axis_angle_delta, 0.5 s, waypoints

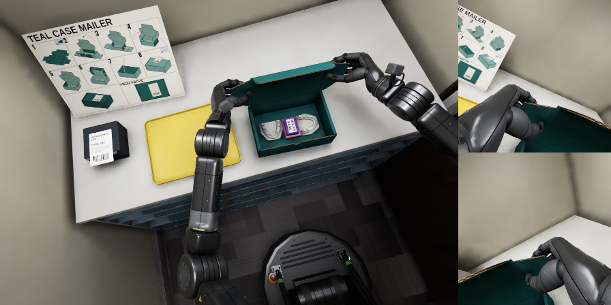R 649 -117 1029, 47 75 -47, 85 -53 0, 24, tips 15 27 124, 21 66 126, 4 68 125, -12 66 122, -28 68 109. L 665 142 1027, 37 -80 -47, -91 -42 0, 25, tips 15 -27 125, 21 -66 125, 4 -67 125, -12 -66 122, -28 -68 109. Base. Camera 248 219 1704, 34 1 -94, -24 -96 -10

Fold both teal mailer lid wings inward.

right position: -0.4 0.2 -0.1; rotation: -0.01 -0.02 -1.00 20.8; gripper: 0.0; thumb: 0.2 1.8 -0.5; index: 0.0 -1.0 -0.2; middle: 0.0 -0.5 -0.1; ring: 0.0 -0.6 0.0; little: 0.0 -0.4 0.0
left position: -0.5 -0.2 -0.1; rotation: 0.01 0.00 1.00 21.0; gripper: 0.8; thumb: 0.1 -1.4 -0.4; index: 0.0 0.8 -0.2; middle: 0.0 0.5 -0.1; ring: 0.0 0.7 0.0; little: 0.0 0.2 0.0
base: 0.0 0.0 0.0
